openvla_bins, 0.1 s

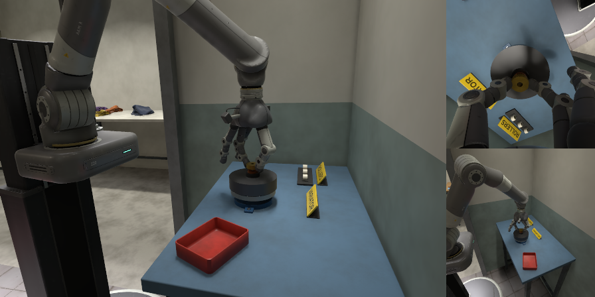R 82 38 780, 4 96 26, -62 -18 77, 25, tips 0 -27 176, 30 94 176, 0 22 177, -30 94 176. Base. Camera 361, -4 -96 -26

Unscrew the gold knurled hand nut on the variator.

128 128 128 128 130 128 20 128 121 130 128 128 128 128 138 132 128 128 128 128 128 128
